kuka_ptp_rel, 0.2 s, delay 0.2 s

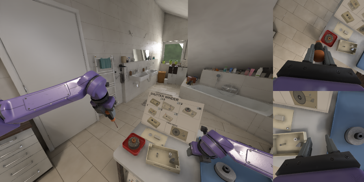R joints 117 57 65 118 58 81 37, 528 -208 90, 41 2 -91, 3 -100 -1, 46. L joints 145 57 66 108 73 107 13, 494 245 297, 39 0 -92, 0 -100 0, 29. Torso joints 686. Base. Camera 141 21 589, 90 21 -38, 23 -97 0

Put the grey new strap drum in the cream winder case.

R: PTP_REL {A1 2.16, A2 6.01, A3 -1.85, A4 -0.86, A5 -1.11, A6 2.33, A7 -3.55}
L: GRIP(0.0)
